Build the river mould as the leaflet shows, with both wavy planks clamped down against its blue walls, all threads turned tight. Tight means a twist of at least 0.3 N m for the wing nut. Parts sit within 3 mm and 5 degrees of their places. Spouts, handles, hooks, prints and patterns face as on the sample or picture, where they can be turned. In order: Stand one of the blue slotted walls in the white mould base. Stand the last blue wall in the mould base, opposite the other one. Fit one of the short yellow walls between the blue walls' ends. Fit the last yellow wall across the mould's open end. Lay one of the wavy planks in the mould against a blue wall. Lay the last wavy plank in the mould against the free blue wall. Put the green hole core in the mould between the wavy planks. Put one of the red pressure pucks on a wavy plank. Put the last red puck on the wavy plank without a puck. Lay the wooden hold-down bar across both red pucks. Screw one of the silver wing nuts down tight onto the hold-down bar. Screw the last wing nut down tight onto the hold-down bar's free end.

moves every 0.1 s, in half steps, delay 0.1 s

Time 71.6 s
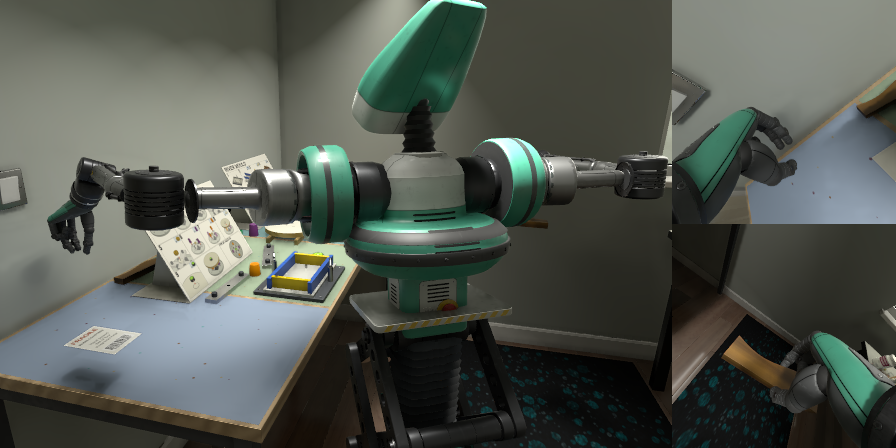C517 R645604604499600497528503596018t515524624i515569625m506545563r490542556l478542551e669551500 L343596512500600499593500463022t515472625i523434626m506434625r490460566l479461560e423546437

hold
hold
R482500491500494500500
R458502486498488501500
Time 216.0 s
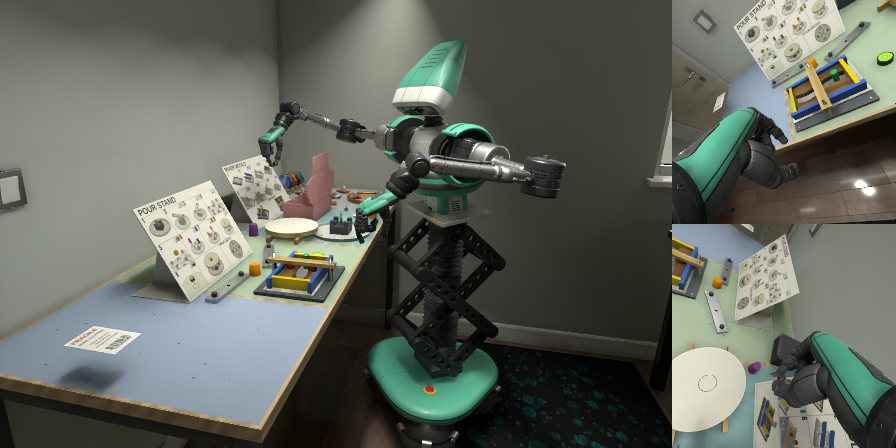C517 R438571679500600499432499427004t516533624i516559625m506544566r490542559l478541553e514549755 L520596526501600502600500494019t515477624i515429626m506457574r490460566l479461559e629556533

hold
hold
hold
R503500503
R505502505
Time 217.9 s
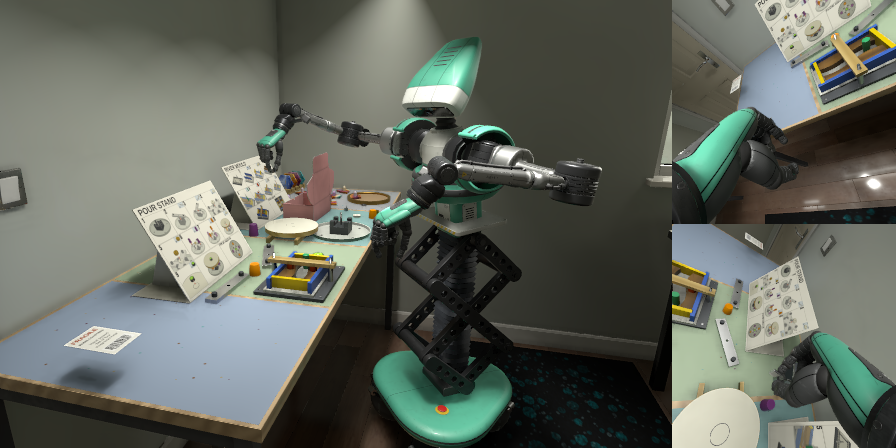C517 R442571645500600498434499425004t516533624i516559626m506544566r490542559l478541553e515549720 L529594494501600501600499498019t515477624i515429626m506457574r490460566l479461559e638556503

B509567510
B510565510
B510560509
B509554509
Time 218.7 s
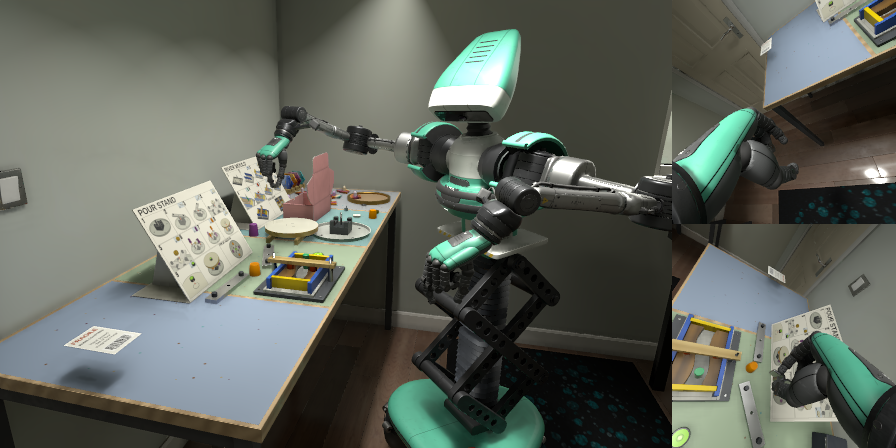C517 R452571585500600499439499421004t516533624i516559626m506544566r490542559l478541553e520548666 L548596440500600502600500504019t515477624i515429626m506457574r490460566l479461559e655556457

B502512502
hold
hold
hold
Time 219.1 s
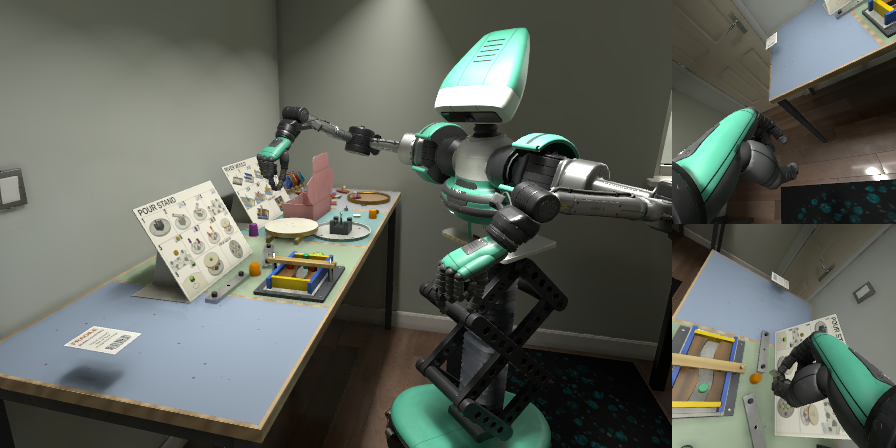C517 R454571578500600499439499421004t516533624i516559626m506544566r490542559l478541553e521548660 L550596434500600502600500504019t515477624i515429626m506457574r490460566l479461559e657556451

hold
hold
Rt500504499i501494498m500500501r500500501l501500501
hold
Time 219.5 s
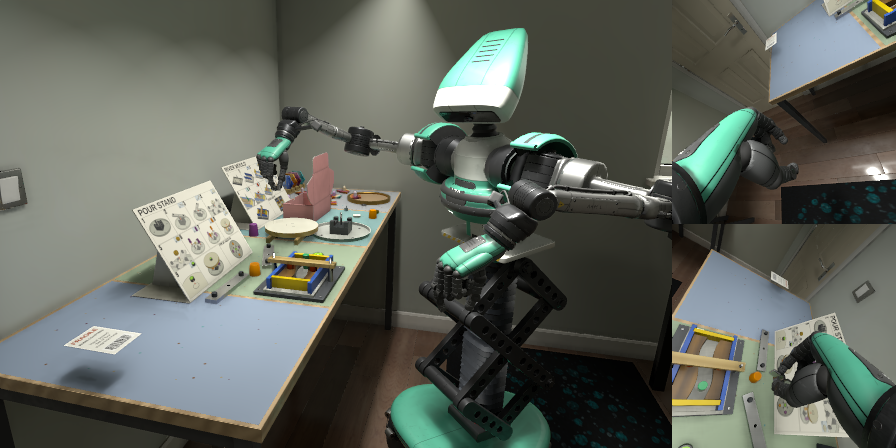C517 R454571579500600499439499421004t516533624i516559626m506544566r490542559l478541553e521549660 L550595434500600502600500504019t515477624i515429626m506457574r490460566l479461559e657556451

hold
R504516493500496500500
R502536482500492500500
R501566469500486500500
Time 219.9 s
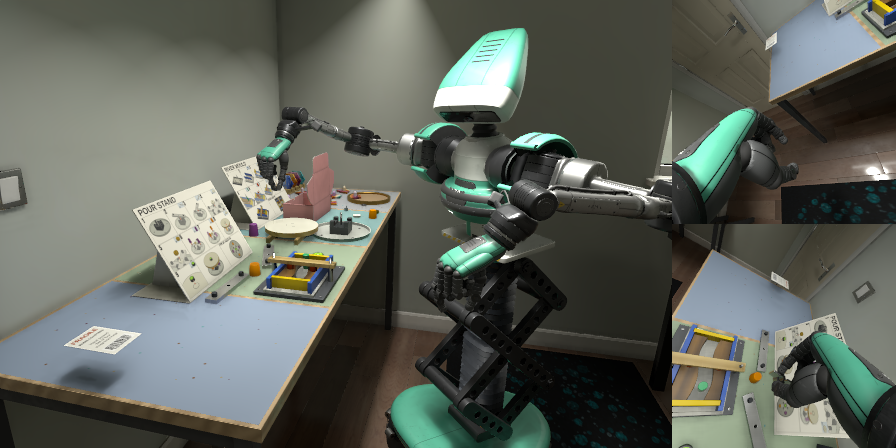C517 R454572578500600499440499420004t516532624i516559625m506544567r490542560l479541554e520549660 L550595435500600502600500504019t515477624i515429626m506457574r490460566l479461559e657556451

R499586463502482500500
R498602456502478500500
R499608452500476502500
R499606452500478502500t501507498i500494498r500500499e485534470
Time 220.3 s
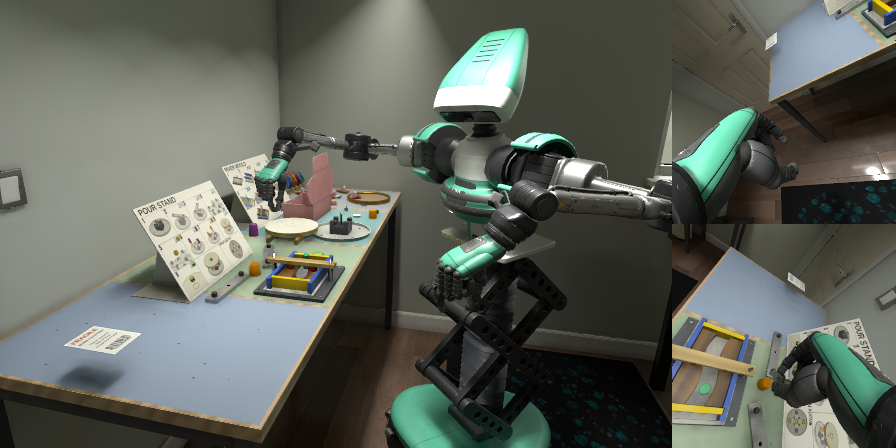C517 R453589571500600500450500413004t516532624i516559625m506544567r490542560l479541554e518554656 L550595434500600502600499504019t515477624i515429626m506457574r490460566l479461559e657556451

R500596459500480502500t501508498i500493498m500500499l500500499
R500572467500484502500t501509498i501492497m500500498r500501498l500501498
R503550478500490500500t501510498i501490497m500500497r500501498
R503524488500494500500t501511497i502489496r500501498l500501498
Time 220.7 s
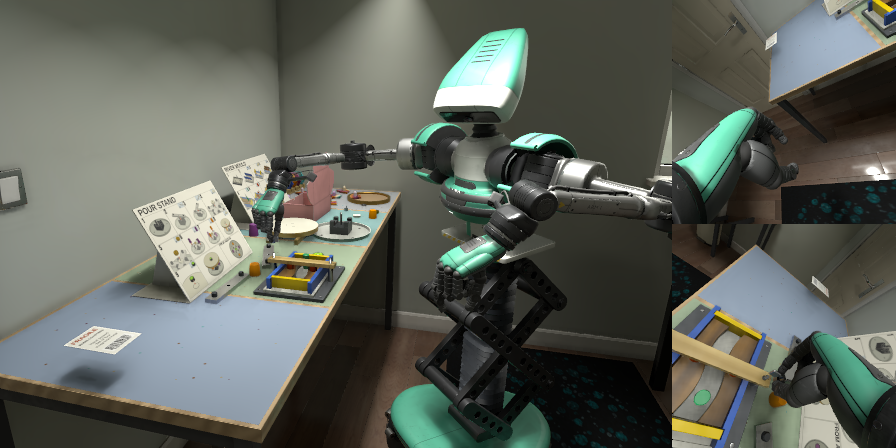C517 R452608563500600500464500407004t516533624i516559625m506544566r490542559l479541553e515561650 L550595434500600502600499504019t515477624i515429626m506457574r490460566l479461559e657556451

Rt501507498i501493498m500501498
R505500497500500502500t501505499i501495499m500501500
Rm500500501r500499501l500499501
R504500499m500499502l500499502
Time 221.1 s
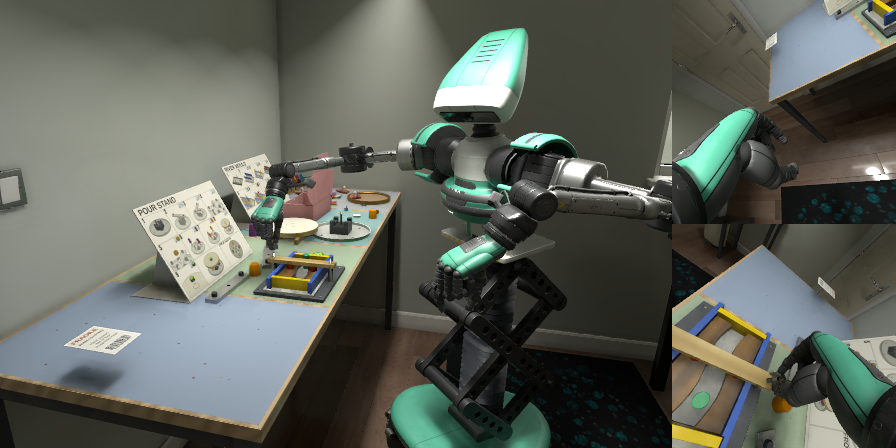C517 R452611561500600499466499406004t516533625i516559625m507545564r490543557l478542551e515562648 L550595434500600502600500504019t515477624i515429626m506457574r490460566l479461559e657556451

Rm500499502r500499502
hold
hold
R505498497
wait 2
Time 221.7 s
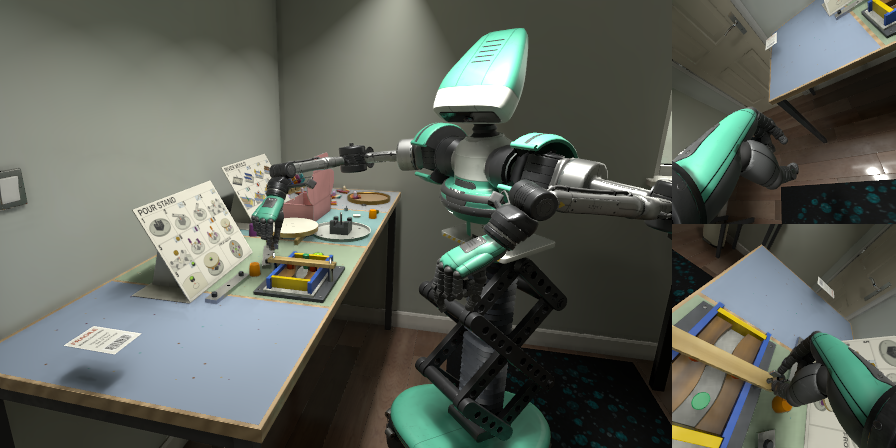C517 R452611561500600499466499406004t516532625i516559626m507544566r490542559l478541553e515562648 L550595434500600502600499504019t515477624i515429626m506457574r490460566l479461559e657556451

R503500497
hold
R505502497501500502500
R509504498501500506500
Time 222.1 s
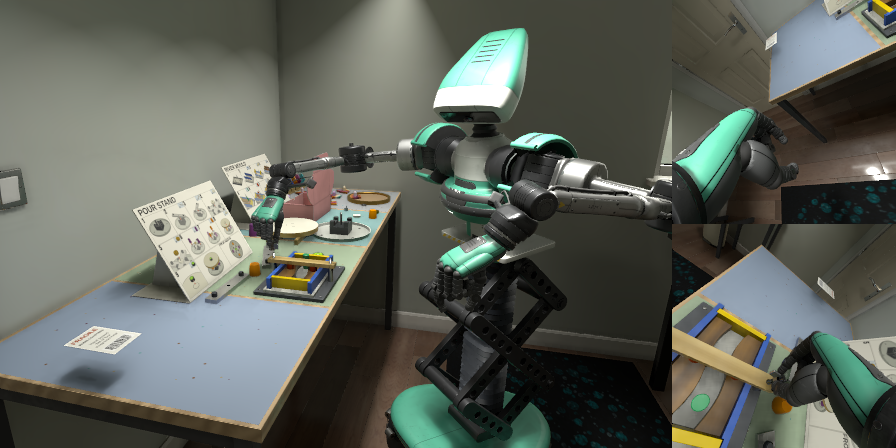C517 R452611561499600500466499406004t516532625i516559626m507544566r490542559l478541553e514562648 L550595434500600502600499504019t515477624i515429626m506457574r490460566l479461559e657556451

R511506499501500506500
R508508500
R504508499
R504510499
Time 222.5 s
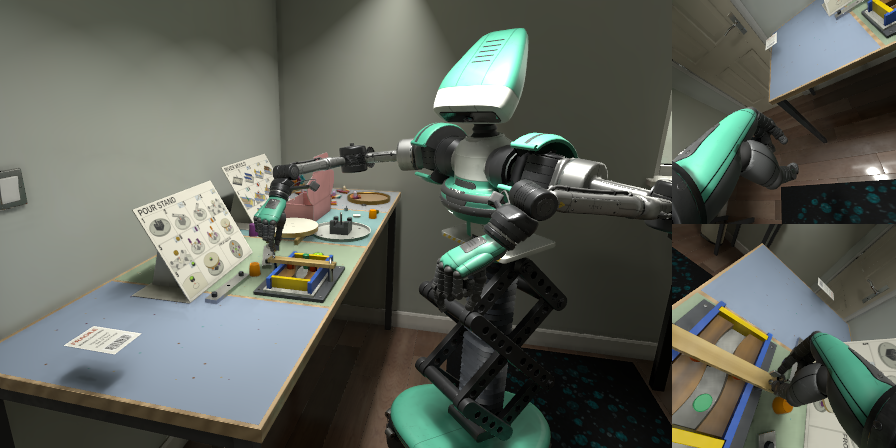C517 R453612561496600500466499406004t516532625i516559626m507544566r490542559l478541553e515562649 L550595434500600502600500504019t515477624i515429626m506457574r490460566l479461559e657556451

R504512499
R504514501
R502512500
R502512499
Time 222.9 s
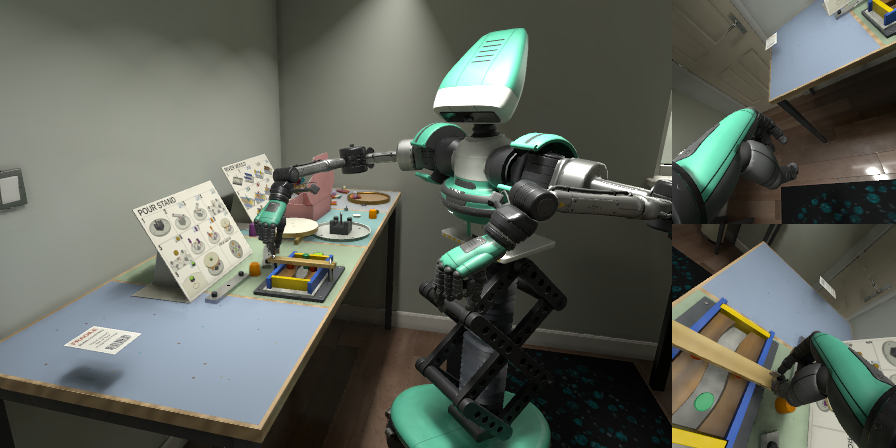C517 R453615561497600500466499406004t516532625i516559626m507544566r490542559l478541553e515563649 L550595434500600502600500504019t515477624i515429626m506457574r490460566l479461559e657556451

R503512497
R504510499
hold
Rt500507498i500494498
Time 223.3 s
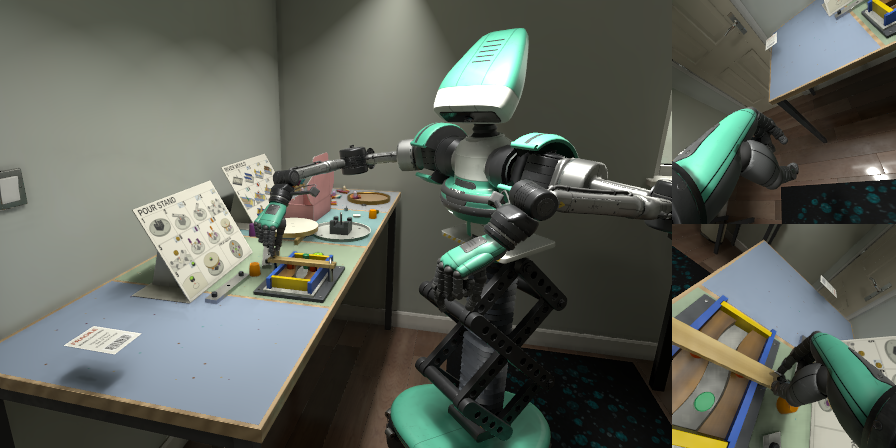C517 R453616561496600500466498406004t516532625i516558626m507544566r490542559l478541553e515564649 L550595434500600502600500504019t515477624i515429626m506457574r490460566l479461559e657556451

R502506499500500500500t501508497i501493497r499500499
Rt501509497i501492497m500501499r499501498l501500499
Rt501510497i502491497m500501498l500501498
R502502499t500505499i500496499m500500499r500500499l500500499
R499498498500500498500t500500501i500500501m500499501r501499501l500500501
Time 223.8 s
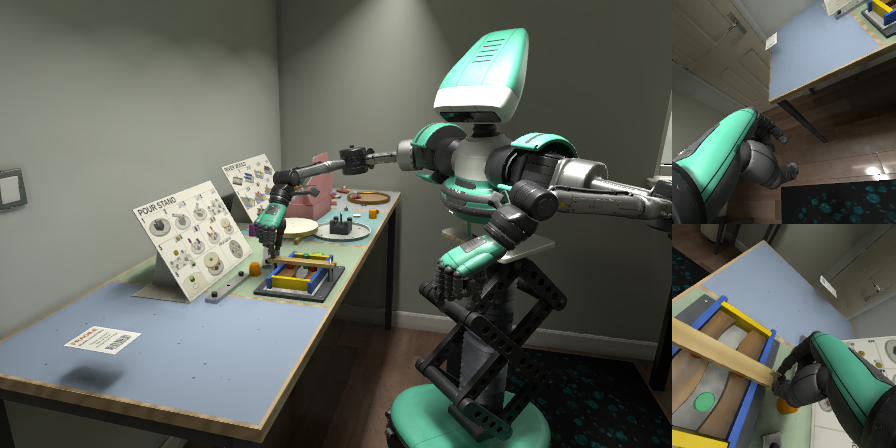C517 R453617561496600499466498406004t516532624i516558625m507545565r490542557l478541552e515564649 L550595434500600502600500504019t515477624i515429626m506457574r490460566l479461559e657556451

R496496501t500499500i500501500
R495496505500500498500t500499500i500502500
R493496511499500496500t499498499i499502499
R490494516t499497500i499503500
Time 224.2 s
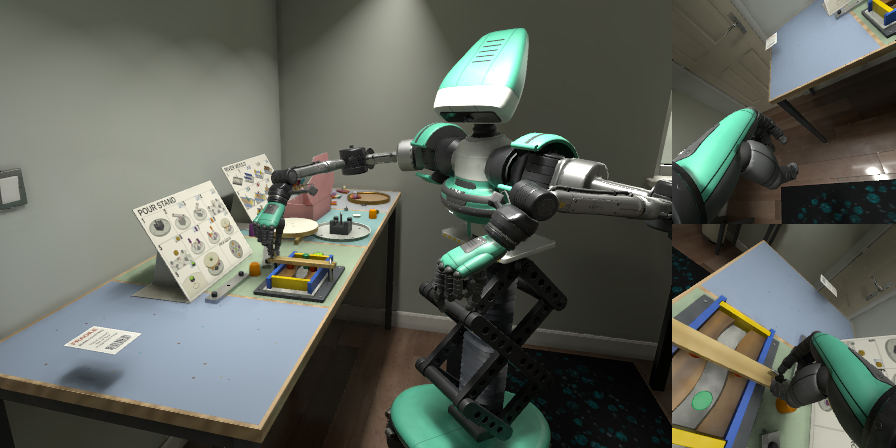C517 R452616561498600500466499406007t517530625i516561626m507544566r491541559l478541553e515564649 L550595434500600502600500504019t515477624i515429626m506457574r490460566l479461559e657556451

R492496525500500498500t499492500i499509500m500500502r500500502l500499502
R493498535t499493500i499512500r499500504l501498503
R505500538m500500502l500499502
R522502536i500504500m500500502r499500503l500500502
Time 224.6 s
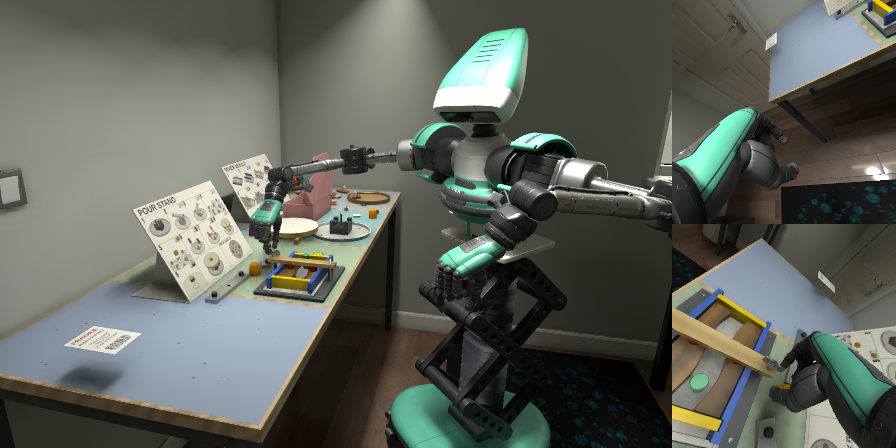C517 R450615567500600499466499406020t515523625i515572626m507544568r490541561l478539556e516564650 L550595434500600502600500504019t515477624i515429626m506457574r490460566l479461559e657556451

R535502527i501498499m500500506r500500502l500500502e518492535
R545502509i501494499r500500502
R547502487i501493499r500500502l501500502
R544502465i502492500
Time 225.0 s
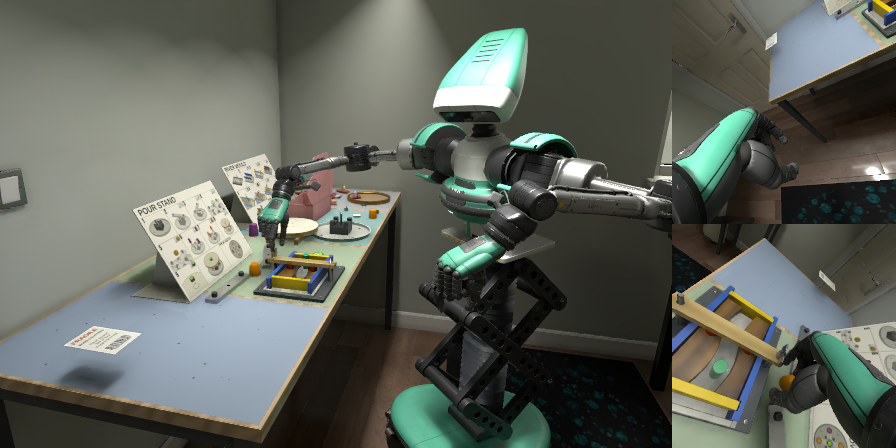C517 R455615572499600499465499406023t515522625i514576625m507544573r490541564l478539558e519562657 L550595434501600502600499504019t515477624i515429626m506457574r490460566l479461559e657556451

R526502453500498498500i502495500
R505502448r500499501l500500501
R482502456i501502501
R465502473i500505501
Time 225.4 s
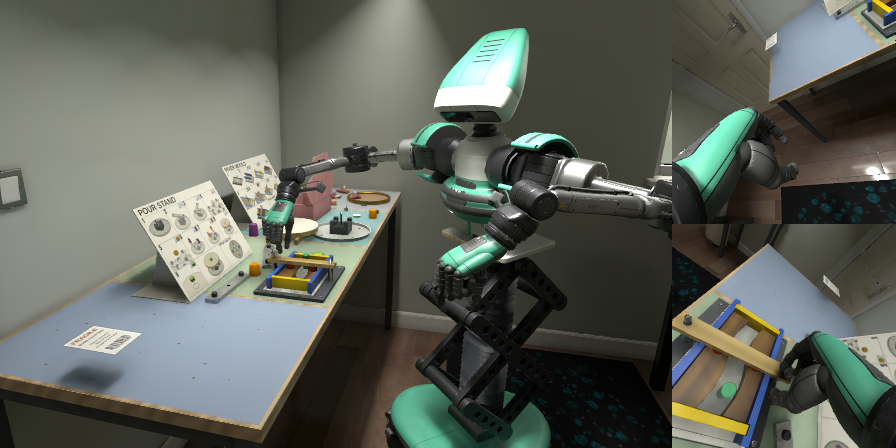C517 R459615564500600499466499406018t515522625i516565624m507544574r490541565l479539559e518563654 L550595434500600502600500504019t515477624i515429626m506457574r490460566l479461559e657556451

R460502494i499506501
R461500515i499507501
R474500531i498507501
R488500540i498507501
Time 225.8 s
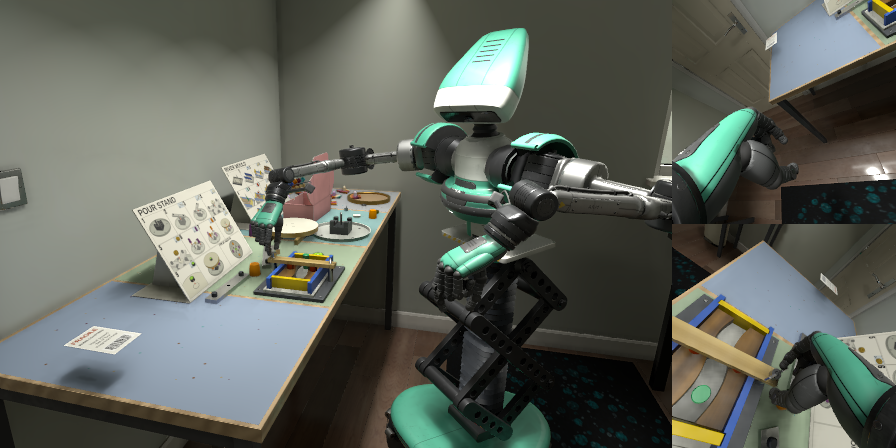C517 R451615564500600499466500406020t515522625i516570625m507544574r490540566l478539559e515564648 L550595434500600502600500504019t515477624i515429626m506457574r490460566l479461559e657556451

R508502543i498503500
R528502538
R542502523i499497499e520492538
R549502502i501494499
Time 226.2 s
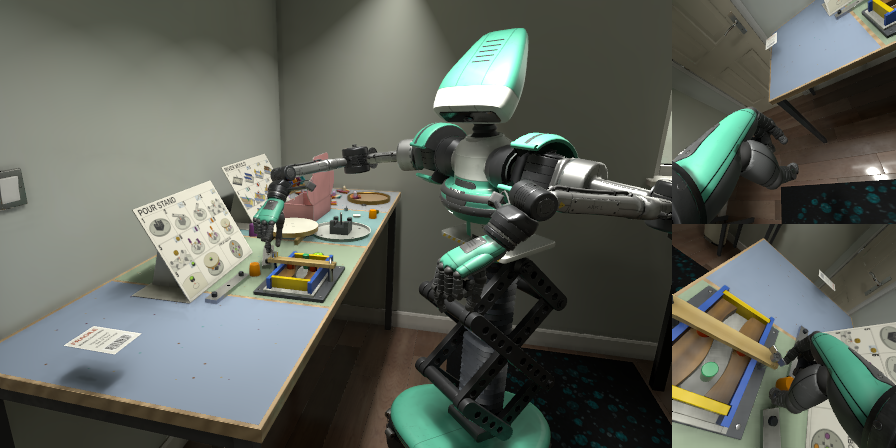C517 R453616571500600499466499406024t515522625i513579626m507544574r490540566l478539559e518564654 L550595434500600502600499504019t515477624i515429626m506457574r490460566l479461559e657556451

R546502480i502492499
R541502459i502492499
R520502451
R498502450i501501501
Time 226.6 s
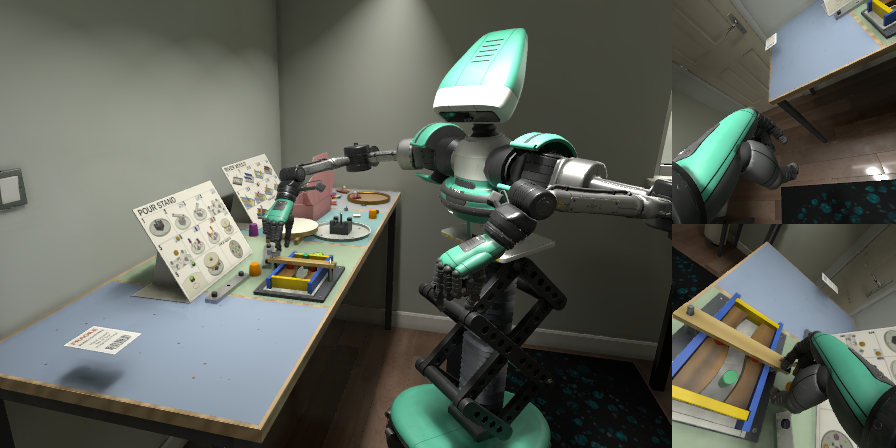C517 R459615568500600499465499406019t515522625i515567624m507544574r490540566l478539559e519563657 L550595435500600502600500504019t515477624i515429626m506457574r490460566l479461559e657556451

R477504461
R464504479i500505502
R460502503i499506501
R466500522
